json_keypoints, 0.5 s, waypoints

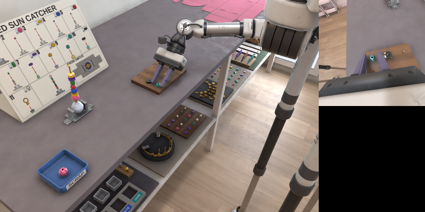R 578 -190 35, 33 67 -67, 89 -45 -1, 30. Camera 448 711 696, 10 -75 -65, -99 -16 3
{"arm": {"points": [538.3, -269.5, 115.5, 555.8, -178.1, 35.7, 600.8, -200.9, 35.3]}}

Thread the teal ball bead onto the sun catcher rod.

{"arm": {"points": [538.2, -269.5, 114.1, 569.0, -184.8, 34.2, 587.2, -194.1, 34.0]}}
